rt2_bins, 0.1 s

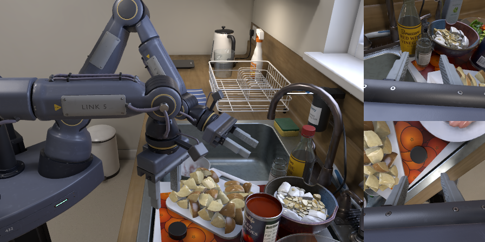R 505 168 306, 1 0 -100, 13 -99 0, 55. L 528 458 300, 92 19 -34, 21 -98 0, 52. Camera 877 -165 735, -62 64 -45, 72 70 0

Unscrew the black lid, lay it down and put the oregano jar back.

0 128 128 128 128 128 128 127 128 128 128 128 128 128 135
